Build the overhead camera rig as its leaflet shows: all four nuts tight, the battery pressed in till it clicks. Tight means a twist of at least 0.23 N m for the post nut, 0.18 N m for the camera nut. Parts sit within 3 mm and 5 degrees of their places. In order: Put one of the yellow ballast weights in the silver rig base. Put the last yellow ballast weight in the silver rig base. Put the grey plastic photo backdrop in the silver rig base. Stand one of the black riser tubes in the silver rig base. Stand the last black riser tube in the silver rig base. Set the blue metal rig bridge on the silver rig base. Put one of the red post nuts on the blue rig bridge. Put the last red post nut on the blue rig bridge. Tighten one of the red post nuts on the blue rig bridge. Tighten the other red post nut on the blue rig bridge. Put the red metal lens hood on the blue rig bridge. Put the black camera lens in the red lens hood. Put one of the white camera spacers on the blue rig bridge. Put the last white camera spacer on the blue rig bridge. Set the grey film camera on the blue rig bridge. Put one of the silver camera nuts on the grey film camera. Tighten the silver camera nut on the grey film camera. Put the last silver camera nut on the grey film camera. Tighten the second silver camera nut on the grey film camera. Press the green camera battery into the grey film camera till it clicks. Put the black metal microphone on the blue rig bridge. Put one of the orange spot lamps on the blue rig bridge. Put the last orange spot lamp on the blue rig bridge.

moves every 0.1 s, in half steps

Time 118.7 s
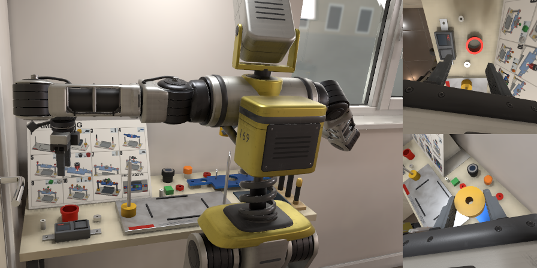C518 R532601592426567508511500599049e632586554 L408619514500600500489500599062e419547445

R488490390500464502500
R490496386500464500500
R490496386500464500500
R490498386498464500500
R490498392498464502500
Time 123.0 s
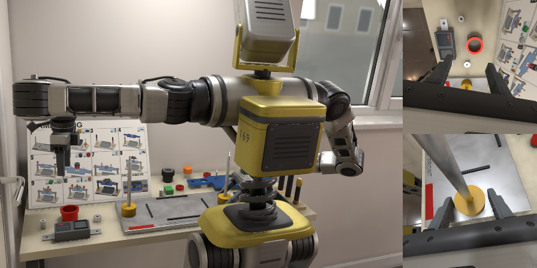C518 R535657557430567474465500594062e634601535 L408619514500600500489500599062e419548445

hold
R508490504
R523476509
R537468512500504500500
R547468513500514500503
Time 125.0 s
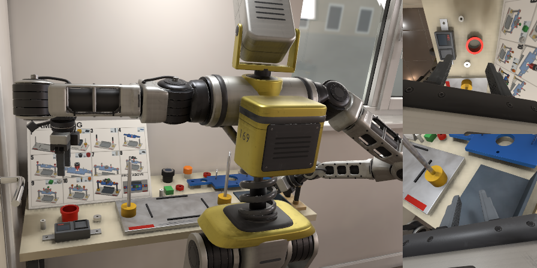C518 R571647563434561544556500583034e657587495 L408619514500600500489500599062e419547445

R538498504502536502500
R538498504502536502497
R540498504502534502500
R538498504502534502496e425522412
R538498502502536500500e409524413
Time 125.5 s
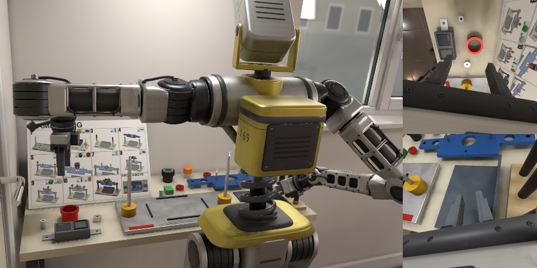C518 R582647565451559565580500560023e643593469 L408619514500600500489500599062e419547445

R540498502502534500497e408520425
R540496502502534502500e406518437
R534498502502530502500e413514453
R526498501502522500500e432510470
R516498501502514500500e457506484
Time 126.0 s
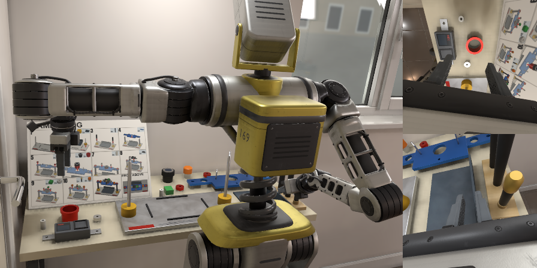C518 R591646565472558577594500535020e620597454 L408619514500600500489500599062e419547445

hold
R500500502500500500503
R500500500500500500500
R500500500500500500495
hold
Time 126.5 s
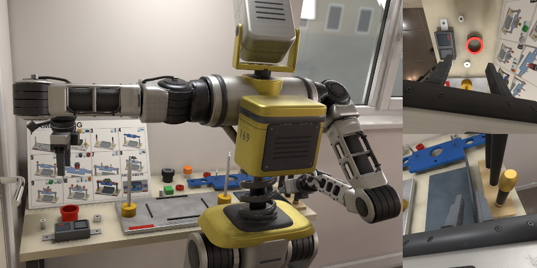C518 R592646565473557578595500532018e618597453 L408619514500600500489500599062e419547445

hold
hold
R497520512e485516511
R493538522e469532522
R492546529e463536526
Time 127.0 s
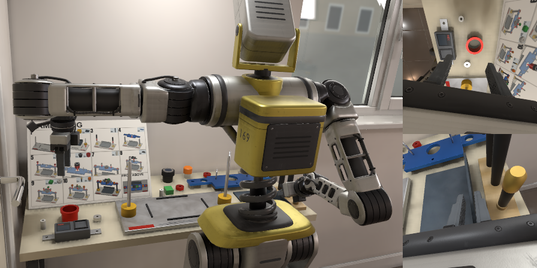C518 R591651568473557578595500532018e615600456 L408619514500600500489500599062e419547445

R492546529
R491536523
R495524514
R498512506
hold
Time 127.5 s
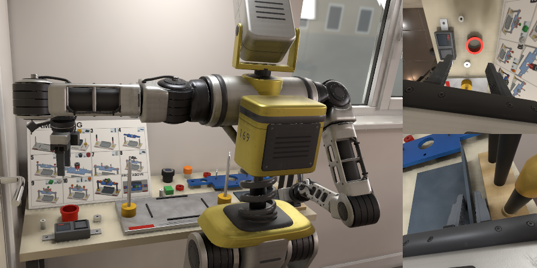C518 R590659573473557578595500533018e612606461 L408619514500600500489500599062e419547445

hold
R500500500500500500482
hold
hold
hold
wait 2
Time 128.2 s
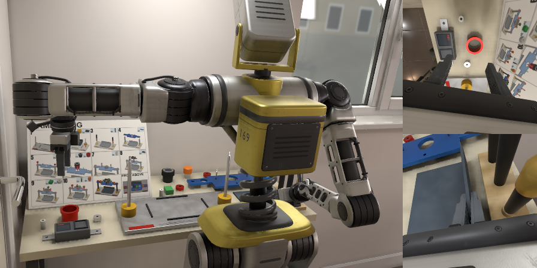C518 R590659573473557578595500532006e612606461 L408619514500600500489500599062e419547445

R498478498496498498500
R494454498492496496500
R488446499484492495500
R486450497475486491500
R486452495471484490500
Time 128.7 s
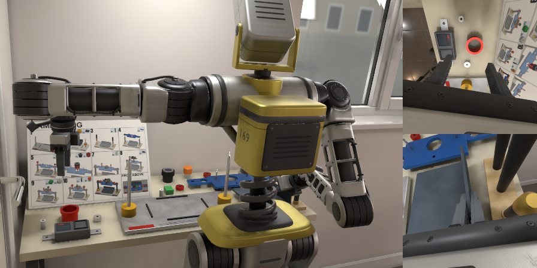C518 R588649572472568568592500539006e609608463 L408619514500600500489500599062e419547445

R486454495471484488500
R486454493473484487500
R486454493473484487500
R484454493471484486500
R484452495473484483500e532522606
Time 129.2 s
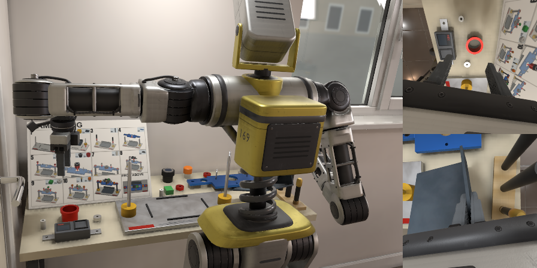C518 R584636569474587542585500552006e615615481 L408619514500600500489500599062e419547445

R486452495473484483500e542512616
R488454493473486483500e541502620
R490454495477486485500e544488618
R488456497481484487500e577456624
R488454497481484485500e602420639
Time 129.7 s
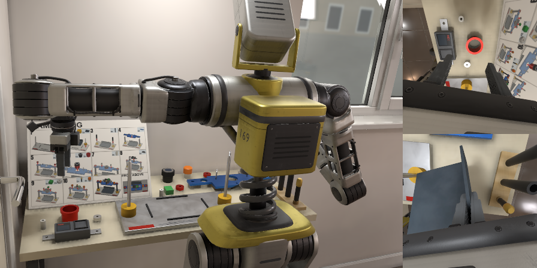C518 R580623568484597519577500564006e628612514 L408619514500600500489500599062e419547445

R488446495481482483500e588392647
R488438493481480483500e558384639
R486434495483480487500e528390617
R484430497485480489500e507398598
R480424497490476493500e495402584
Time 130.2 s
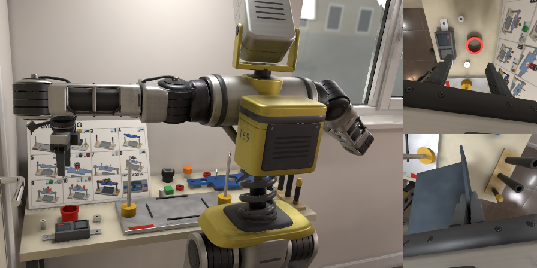C518 R576607566497600503563499578006e640584549 L408619514500600500489500599062e419547445

R478416497494474494500e488404573
R472410498496472498500e477408563
R460410498498470500500e467412558
R446422499498468502500e449424555
R434444498498468502500e438438547
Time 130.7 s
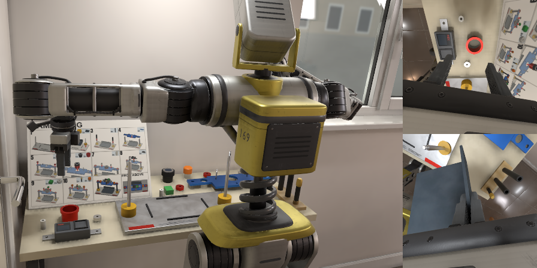C518 R567584566500600500539500592006e632560566 L408619514500600500489500599062e419548445

R432466498498472500500e440454539
R444486499500480500500e453466527
R448496499500484504500e465474518
R436498499503480510500e465470516
R422498498503476516500e461466514 Le500496500
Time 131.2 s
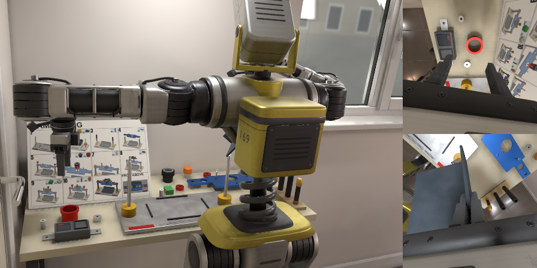C518 R549580565497600500518500598006e618550574 L408619514500600500489500599062e419548445

R416498499501476522500e467476512
R422498498502478528500
R430498498502482530500
R436496497500484532500
R440496497500484532500
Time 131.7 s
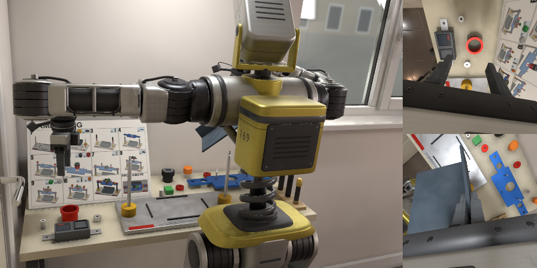C518 R529579564473596499498500600006e611549576 L408619514500600500489500599062e419547445

R442496497498484532500
R440496497498484534500
R442496495496484532500
R444496495496484532500
R442496495494484532500
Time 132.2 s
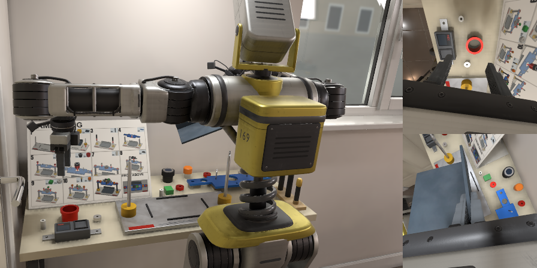C518 R514578563448585492484500599006e609558575 L408619514500600500489500599062e419547445

R444500495494484532500
R444508495492484530500
R444520493492484530500
R448538493492486529500
R458566494491488525500
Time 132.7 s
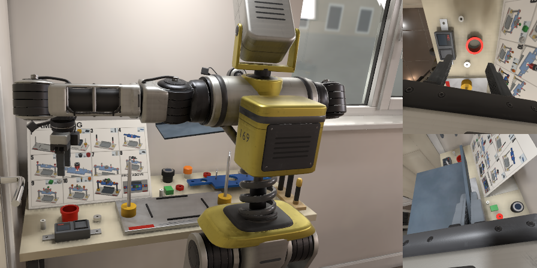C518 R497583561427564475468500595006e605571572 L408619514500600500489500599062e419547445

R472588496493492516500
R488602497496496508500
R498606498
R502608500
R502608500
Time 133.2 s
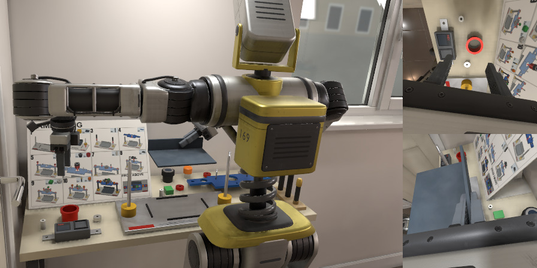C518 R493610561423557471464500593006e606587565 L408619514500600500489500599062e419547445

R502606500
R502606498
R502606500
R500598500
R500576498
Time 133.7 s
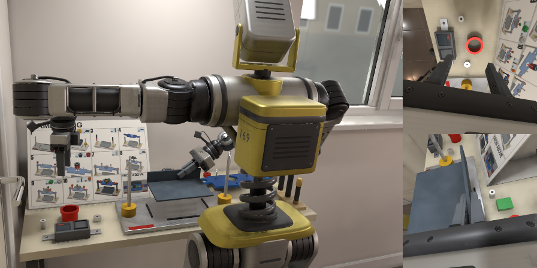C518 R493640561423557471464500593006e604598556 L408619514500600500489500599062e419547445

R502548498
R502522500
hold
hold
hold
hold
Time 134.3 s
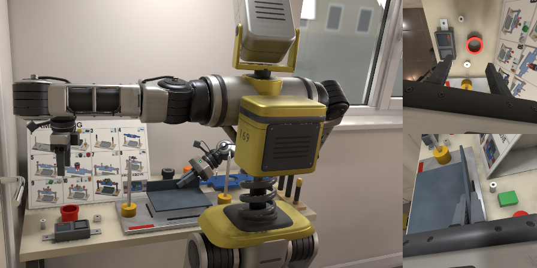C518 R493646561423557471464500593006e602600554 L408619514500600500489500599062e419547445

R500518500
R498534500
R498534500
R500526500
R500518500
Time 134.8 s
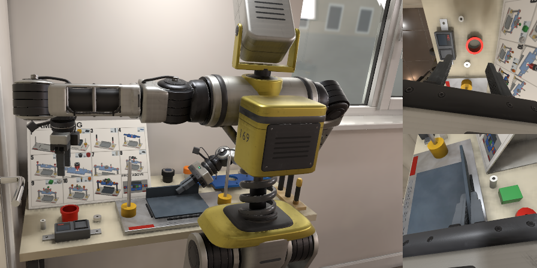C518 R493653561423557471464500593006e600602552 L408619514500600500489500599062e419547445

R500514500
R500508500
hold
R502506500 L500502500
hold
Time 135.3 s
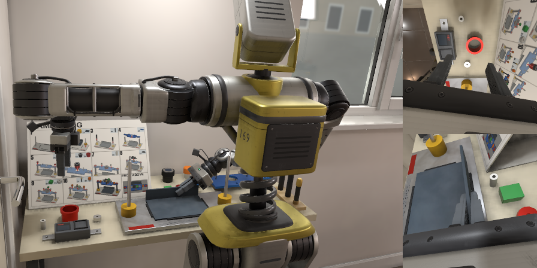C518 R492654561423557471464500593006e599603552 L408619514500600500489500599062e419547445

R502506500500500500514
R502506500500500500512
hold
hold
R500496500
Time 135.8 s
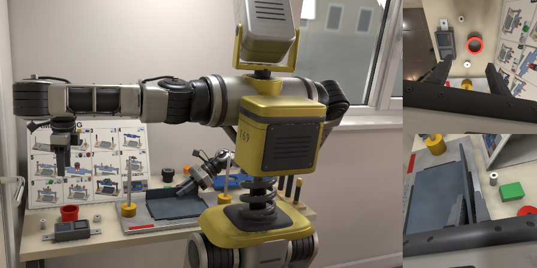C518 R493655561423557471464500593018e599603551 L408620514500600500489500599062e419547445

R500478500
R502456500
R506442502502500498500
R514434505504498494503
R539432512505496484500
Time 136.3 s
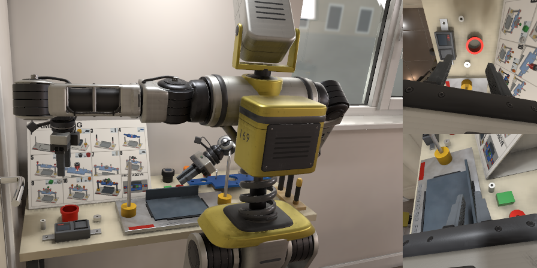C518 R494643561425559471464499593019e604598556 L408619514500600500489500599062e419547445

R561432521509494473504
R573432524510492471500
R578432526512490469503
R584438528514488467500
R590446531514490467503
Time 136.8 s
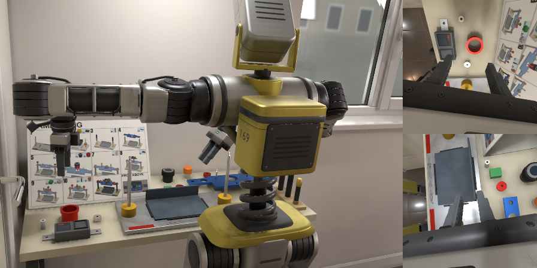C518 R516623569448582475456499590029e615581566 L408620514500600500489500599062e419547445

R598460533512490469500
R604474534514488469500
R608488536514490469500
R610498538514490469505
R610502538516490469500
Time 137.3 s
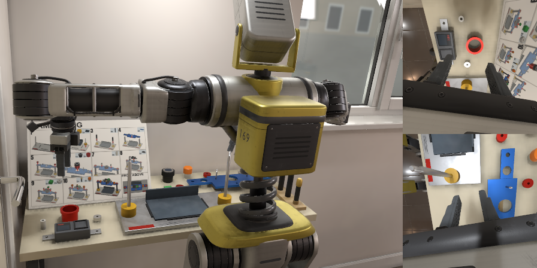C518 R545618579475596485448500586034e627568567 L408620514500600500489500599062e419547445

R610502540516490471500
R610502540515490473500
R610502538515492477503
R608500538513494481500
R606500536509496485500
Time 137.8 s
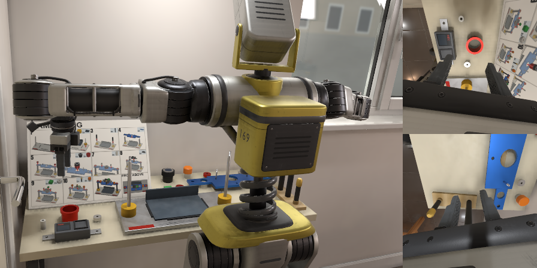C518 R575619590497600498442500582037e641561560 L408619514500600500489500599062e419547445

R604500536505498490500
R600500535
R582500528
R557500519
R529500510 L500500500
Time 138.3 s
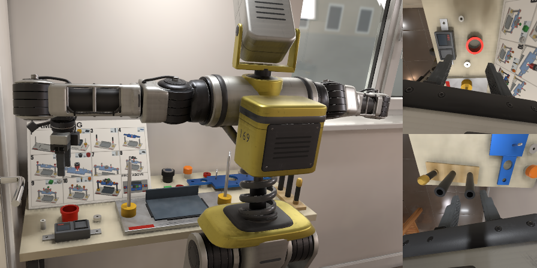C518 R597619598500600500442500581037e651557551 L408619514500600500489500599062e419547445

R508500504
hold
R500500500
R500504500
R500520500
R498540498e496502504
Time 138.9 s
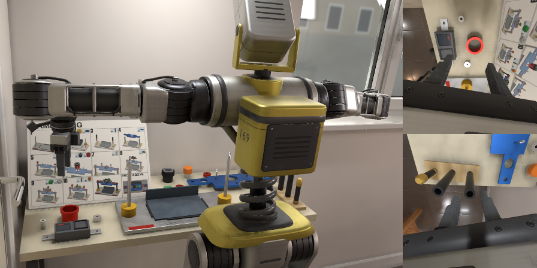C518 R597622598500600500442500581037e651557551 L408619514500600500489500599062e419547445

R498550498500498498500
R500550500
R500542500500500500500
R500526500
R500514500
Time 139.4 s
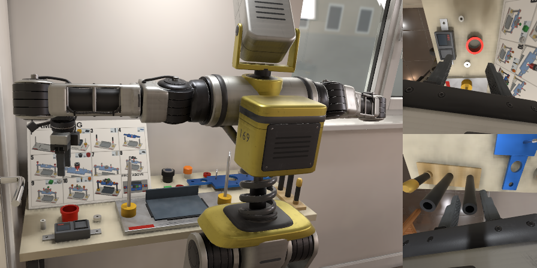C518 R597632598500600500441501581037e650559552 L408619514500600500489500599062e419547445

R500504500
hold
R500500500500500500476
hold
hold
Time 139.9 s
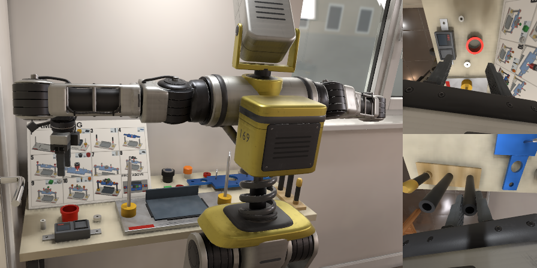C518 R597633598500600500441500581022e650560552 L408619514500600500489500599062e419547445

hold
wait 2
R500482500
R500462500
R500452500
R496454496
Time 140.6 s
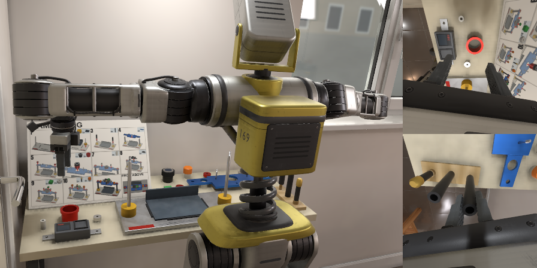C518 R597626598500600500441500581022e650558551 L408619514500600500489500599062e419547445

R481456489
R465458478
R446452465
R433446456
R427442454
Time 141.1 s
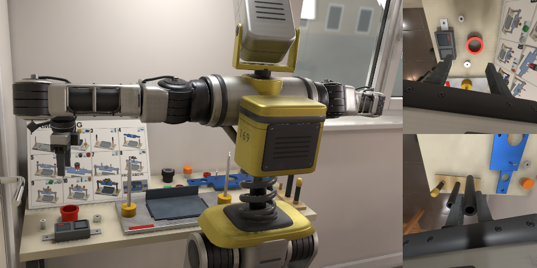C518 R584611589501600500441500581022e648556554 L408619514500600500489500599062e419547445

R425440454
R427440454
R427442454
R427442452e446486543
R427440452e438482543
